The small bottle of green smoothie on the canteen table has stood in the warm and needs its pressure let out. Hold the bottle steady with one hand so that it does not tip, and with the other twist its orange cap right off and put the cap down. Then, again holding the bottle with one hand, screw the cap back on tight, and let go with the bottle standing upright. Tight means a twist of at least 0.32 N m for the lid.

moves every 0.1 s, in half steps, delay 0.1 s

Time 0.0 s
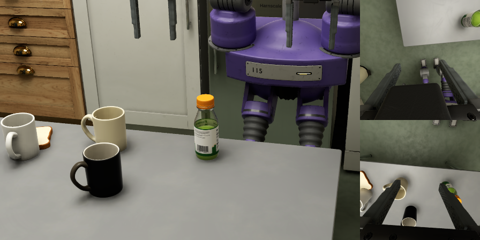C526 R479609590500600500596500471080e526528681 L567608558500600500404500529080e609530652

hold
R505500493500514500500 L491510506494502503500
R513500483500534500500 L476526512487508508500
R523500471500556500500 L459542520480514514500
R532502462500574500500 L446552526473518519500
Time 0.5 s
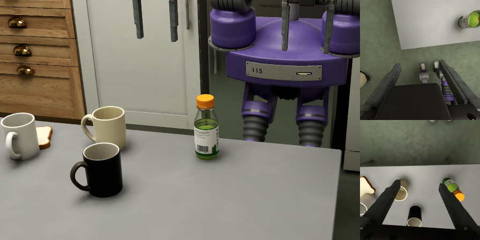C526 R480609588500600500592500460080e526529681 L564610559497600496405499531080e610529654

R537504455500582500500 L438558527467520522500
R538506451500586500500 L436562526466520524500
R540508448500588500500 L437562521466522526500
R540510448500590500500 L438558515466522526500
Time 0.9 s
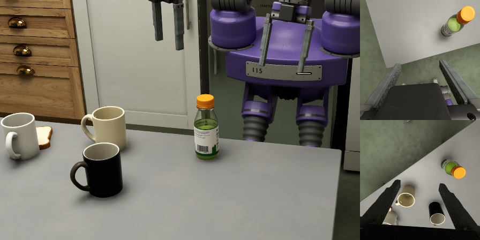C526 R488609579500600500555500417080e525531675 L552623564480595475411493545080e614527663

R540512450498590500500 L439554513466522524500
R540514450498588500500 L443552510466522524500
R538516453500588498500 L446550508466522524500
R537518455500588498500 L449548501466522524500
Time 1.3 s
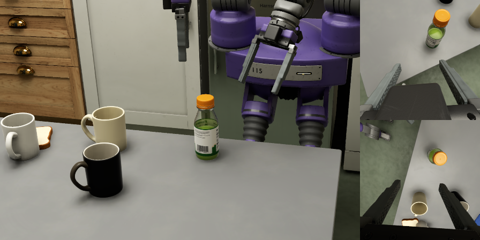C526 R496612568499600500493500400080e524534667 L539635567458580457421492561080e612527662

R533522458500588500500 L453542498466522524500
R529526460500590500500 L457538496468520524500
R525528467498586500500 L464534494471518519500
R520530474498580500500 L470530491477516516500
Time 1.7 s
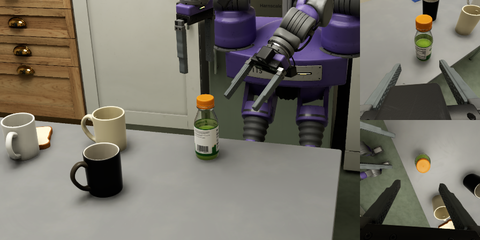C526 R504617558500600500428500431080e524538660 L527645567436556447434497575080e603533647

R515528481500570500500 L476528490484512511500
R512524486500560500500 L478528490
R509526492500542500500 L482522493
R505530495500520500500 L491510497
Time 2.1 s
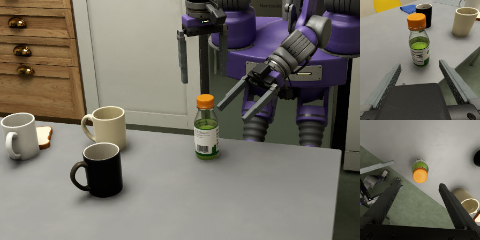C526 R507623554500600500404500473080e525541655 L522651565429546446440500580080e594541634

R502522498500506500500
R502510500
R500502500
hold
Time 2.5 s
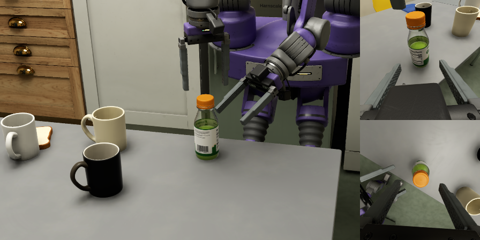C526 R508627554500600500402500478080e525542654 L522652565429546446440500580080e593542633

R500500500500500500478
R500506500 L492506491
R500514500 L478516482
R498520498 L465522474
R498522498 L458524469
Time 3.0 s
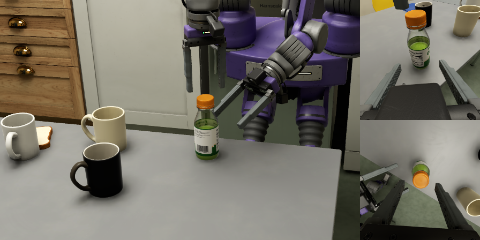C526 R508628554500600500402500478063e524542654 L520653563429546446440500580080e592544632

R498522500 L458522469
R500520500 L460518471
R500518500 L465512474
R500514500 L469508475
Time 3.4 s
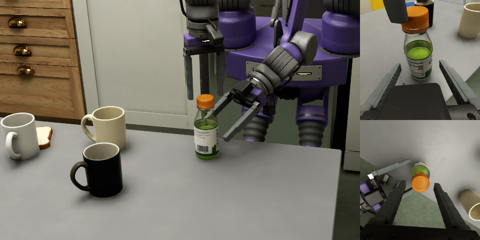C526 R507633554500600500402500478058e524543653 L510658556429546446440500580080e587550627

R500512500 L474506480
R500510500 L479502485
R500508500 L486500492
hold
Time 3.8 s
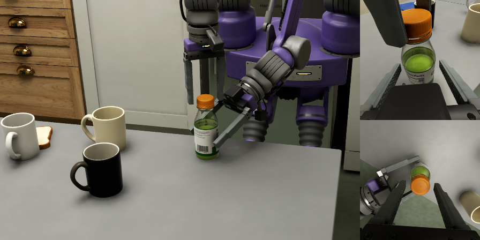C526 R507636554500600500402500478058e524543652 L505659552429546447440500580080e584553626

hold
R500498500500500500460 L502500500500500500466
R500500500500500500460
R500500500500500500460
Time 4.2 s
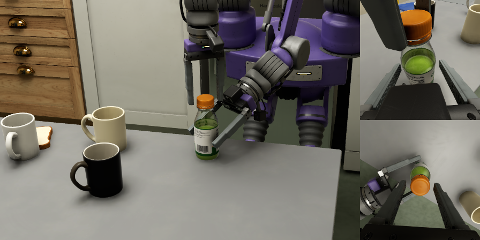C526 R507636554500600500402500478050e524543652 L505659552429546447440500580080e584553626

R500500500500500500460
R500500500500500500490
R500500500500500500490
R500500500500500500490
R500500500500492500500
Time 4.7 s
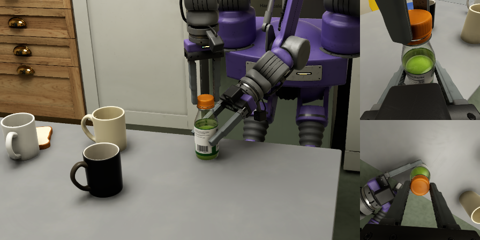C526 R507636554500600500402500478039e524543652 L505659552429546447440500580053e584553626

R500500500500480500500 L500500500500500500490
R500500500500458500500
R500500500500438500500
R500500500500420500500
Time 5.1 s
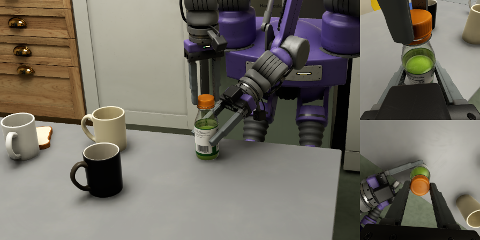C526 R507636554500600500406500465039e524543652 L505659551430546445438500579053e584553626

R500500500500406500500
R500500500500396500500 L498500500
R500500500500390500500
R500500500500388500500
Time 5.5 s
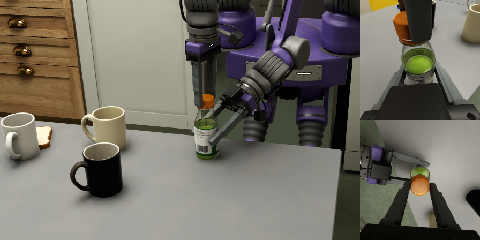C526 R507636554500600500447500415039e524543652 L505659551429546446440500580053e584553626

R500500500500388500500
R500500502500386500500
R500500502500386500500
R500500500500388500500
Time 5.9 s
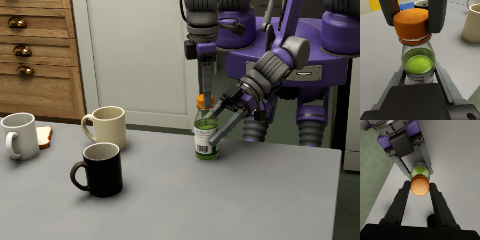C526 R507636554500600500527500404039e524543652 L505659552429546446440500580053e584553626

R500500500502388500500
R500500500502386500500
R500500502500386500500
R500500502500388500500
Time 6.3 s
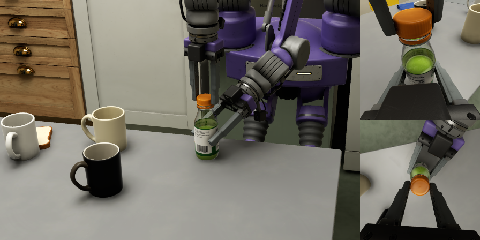C526 R507636554500600500589500455039e524543652 L505659552429546446440500580053e584553626

R500500502502388500500
R500500500502388500500
R500500500502388500500
R500500502500386500500
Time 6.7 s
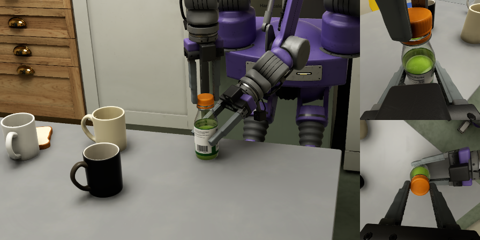C526 R507636554500600500594500535039e524543652 L505659552429546446440500580053e584553626

R500498502500386500500
R500500502500388500500
R500500500502388500500
R500500500502392500500
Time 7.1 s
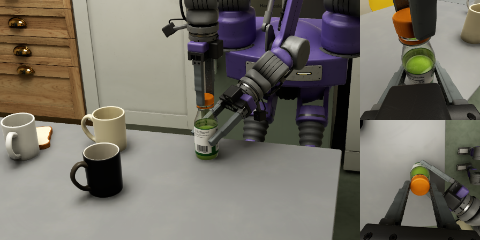C526 R507636554500600499537501593039e524543652 L505659552429546446440500580053e584553626

R500500500500398500500
R500498502500418500500
R500498502500440500500
R500498500500458500500
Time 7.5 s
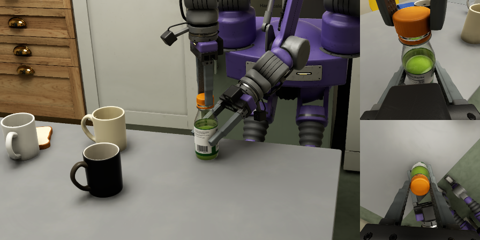C526 R507635554500600500467500594039e524543652 L505659551429546446440500580053e584553626

R500496500500466500500
R500496500500472500500
R500496500500482500500
R500496500500492500500
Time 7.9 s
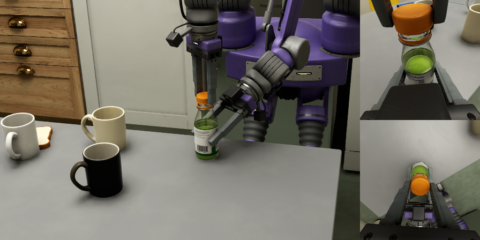C526 R507635554500600500442500582039e524543652 L505659551429546447440500580053e584553626

R500498500500496500500
hold
hold
R492484499
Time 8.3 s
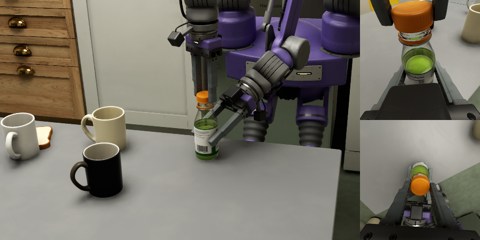C526 R507634554500600500439500579039e524543652 L505659551429546447440500580053e584553626

R479470498
R450474495
R423490491
R408510488
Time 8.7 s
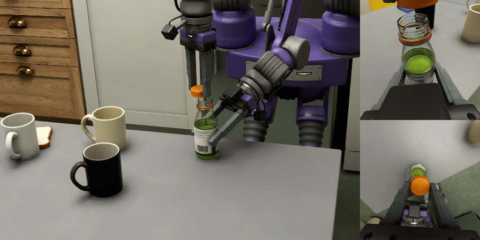C526 R504630553500600500439500579039e523543652 L505659551429546447440500580053e584553626

R408532488
R425560491
R448582495
R471596497
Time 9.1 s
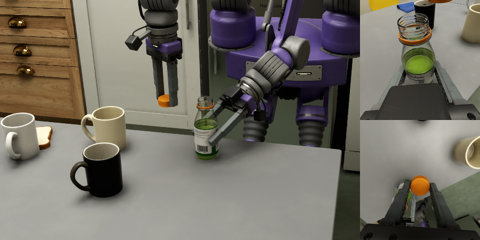C526 R484636551501600500439500579039e516549647 L505659551429546447440500580053e584553626

R487598498
R496590499
R500578500
R500564500
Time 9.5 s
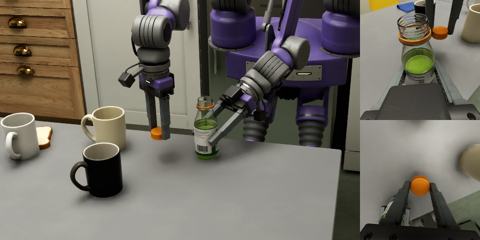C526 R480657550500600500439500579039e513556641 L505659551429546447440500580053e584553626

R500552500
R500540500
R500528502
R500514502
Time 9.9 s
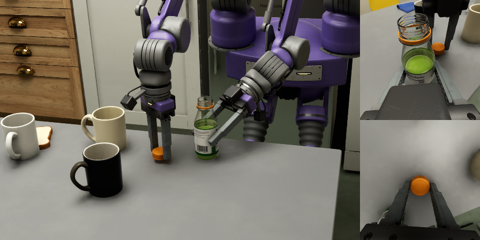C526 R480669550500600500439500579039e511561638 L505659551429546447440500580053e584553626

R500504500
hold
hold
R500500500500500500519
R500498500
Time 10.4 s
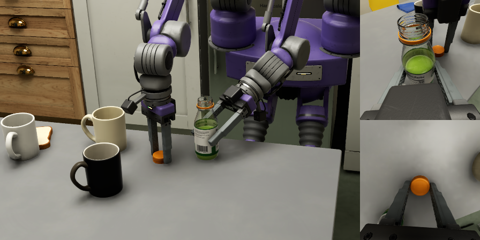C526 R480670551500600500439500579039e511562637 L505659551429546446440500580053e584553626

R500496500
R500494500
R500488500
R500478500
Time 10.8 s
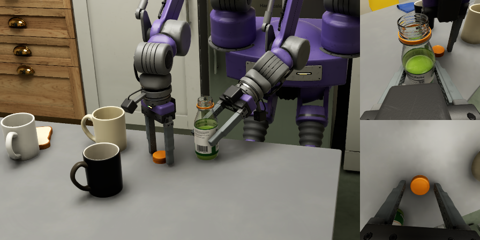C526 R480670551500600500439500579058e511562637 L505659551429546446440500580053e584553626

R500468500
R500462500
R500468500
R500478500
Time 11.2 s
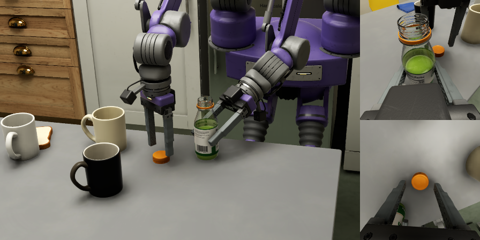C526 R480663551500600500439500579058e512559639 L505659551429546446440500580053e584553626

R500488500
hold
hold
hold
R500518500
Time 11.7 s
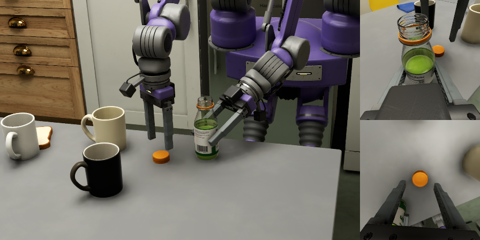C526 R480660551500600500439500579058e512558640 L505659551429546446440500580053e584553626

R500534500
R500538500
R500534500
R500528500
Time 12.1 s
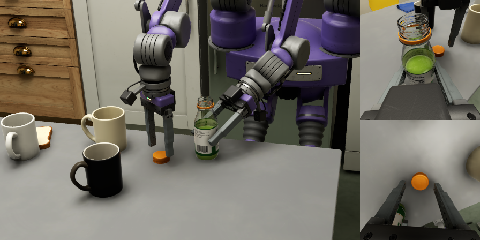C526 R480666551500600500439500579058e512560639 L505659551429546447440500580053e584553626

R500520500
R500512500
hold
hold
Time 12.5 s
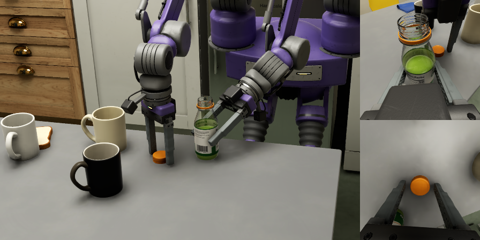C526 R480670551500600500439500579058e511562637 L505659551429546447440500580053e584553626

hold
R500498500500500500460
R500500500500500500460
R500500500500500500460
R500500500500500500460
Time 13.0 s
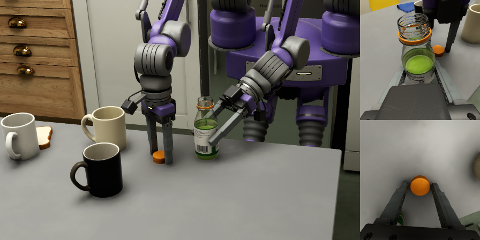C526 R480670551500600500439500579049e511562637 L505659551429546447440500580053e584553626

R500500500500500500490
R500500500500500500490
R500488500500500500490
R500468500
R500444500
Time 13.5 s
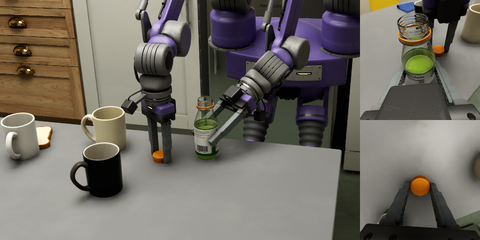C526 R480670551500600500439500579039e511561637 L505659551429546447440500580053e584553626

R500424500
R500410500
R502404500
R508402501
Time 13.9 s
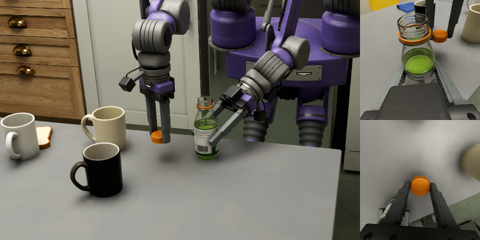C526 R480654551500600500439500579039e513555642 L505659551429546446440500580053e584553626

R519402503
R538414505
R562434507
R576458507
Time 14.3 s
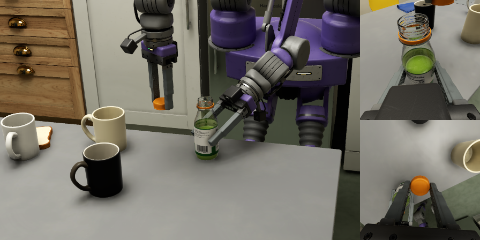C526 R484634551500600500439500579039e516548648 L504659551429546446440500580053e584553626

R577480509
R570498508
R560508508
R545512504
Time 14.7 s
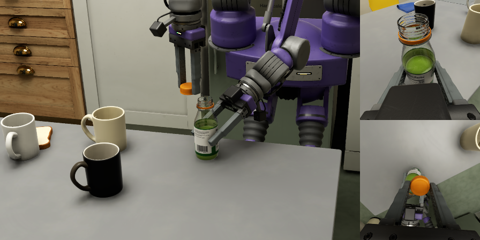C526 R498628553500600500439500579039e522543652 L505659551429546446440500580053e584553626

R529518503
R514516501
R506510501
hold
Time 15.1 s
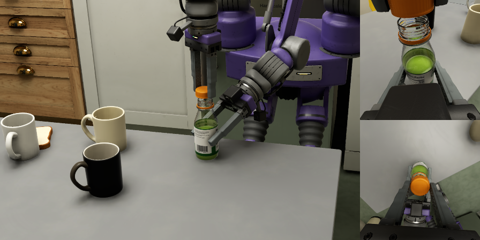C526 R507631554500600500439500579039e524542653 L505659551429546447440500580053e584553626

R500500500
hold
R498502500500502500500
R498508498500504500500
R498510498500496500500
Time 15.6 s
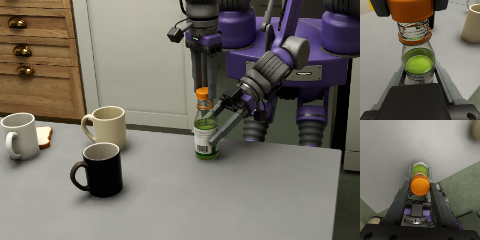C526 R507632554500600500439500579039e524542653 L505659551429546447440500580053e584553626

R498510500500478500500
R500508500500466500500
R500506500500460500500
R500506500500460500500
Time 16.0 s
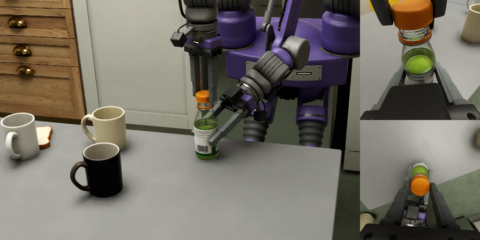C526 R507634554500600500429500571039e524543652 L505659551429546446440500580053e584553626

R500508500500464500500
R500508500
R500506500500508500500
R500502500500538502500
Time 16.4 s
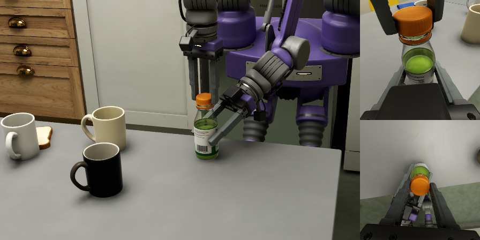C526 R507636554501600500415500553039e524543652 L504659551429546447440500580053e584553626

R500502500500562502500
R500502500500582500500
R498502500500598500500
R498502500500608500500
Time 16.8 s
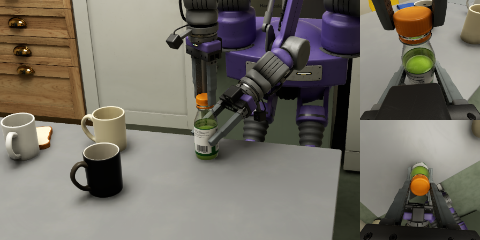C526 R507636554500600500451500587039e524543652 L504659552429546447440500580053e584553626

R500502500500610502500
R500502500500610502500
R500502500500610500500
R498502500500610500500
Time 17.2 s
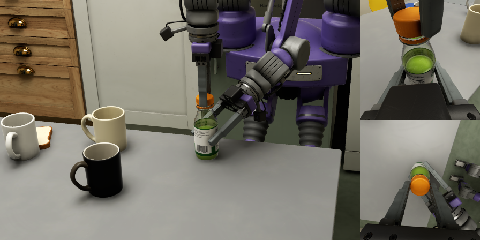C526 R507636554500600500529500596039e524543652 L504659552429546447440500580053e584553626

R498502500500610500500
R500502500500612500500
R500502500500612500500
R500502500500610500500
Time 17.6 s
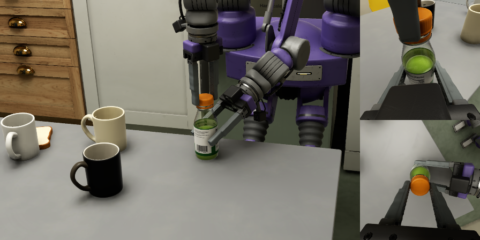C526 R507636554500600500584500554039e524543652 L504659552429546446440500580053e584553626

R500502500500610500500
R500502500500610500500
R500502500500610500500
R500502502500612500500
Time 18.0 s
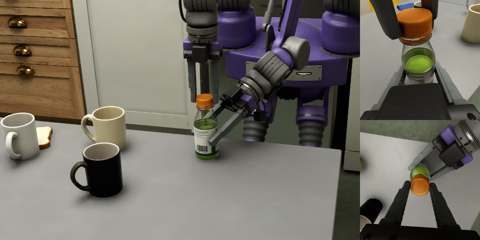C526 R507636554500600500594500466039e524543652 L504659552429546446440500580053e584553626

R500502502500612500500
R500502500500610500500
R500502500500610500500
R500502500500606500500
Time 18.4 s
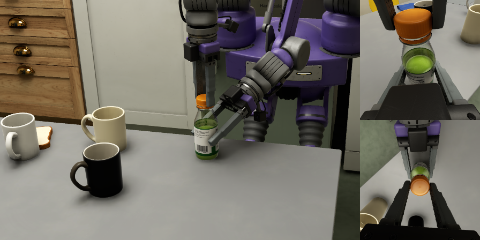C526 R507636554500600500540500408039e524543652 L505659552429546446440500580053e584553625

R500502500500598500500
R500502500500586500500
R500502500500572500500
R500502500500556500500
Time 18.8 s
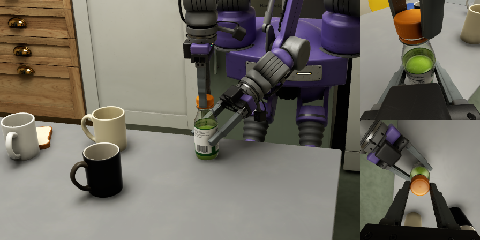C526 R507636554500600500479500402039e524543652 L504659552429546447440500580053e584553625

R500502500500544502500
R500502500500534502500
R502502500500526500500
R500502500500520500500
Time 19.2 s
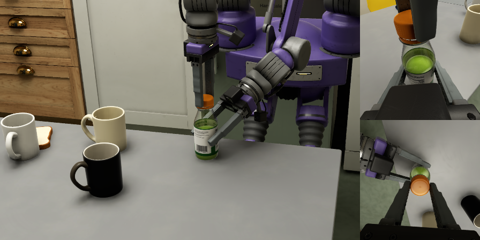C526 R507636554500600500449500414039e524544652 L504659552428546448441500581053e584553625

R500502500500514500500
hold
R502502500500508500500
R502502500500510500500
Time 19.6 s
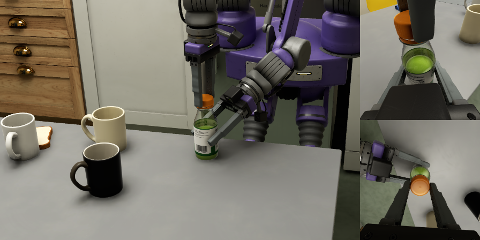C526 R507636554500600500443500418039e524543652 L504659552428546448441500581053e584553625

hold
R500500500500500500500 L500500500500500500500
hold
hold
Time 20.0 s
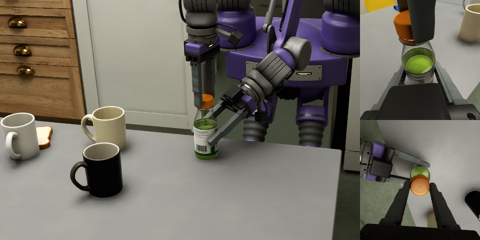C526 R507636554500600500442500419039e524543652 L504659552427546449443500582053e584553625

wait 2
R500498500500502500540 L502500500500498500527
R500498500500500500500 L502500502
R500496500
R500492500 L505500503
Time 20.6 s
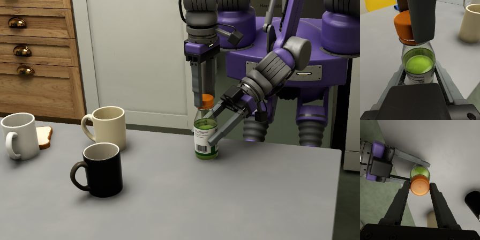C526 R507636554500600500442500419040e524543652 L504659552427546449442500582054e584553625

R500480500 L519498513
R500466500 L533496525
R500448500 L547488536
R500438500 L556480543
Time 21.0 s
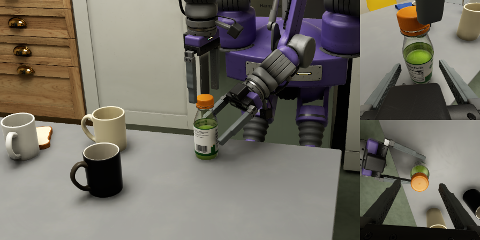C526 R507631554500600500442500419079e524543653 L509659556428546448442500581080e586552626

R500438500 L554474541
R500444500 L547472536
R500452500 L537474528
R500462500 L528476521
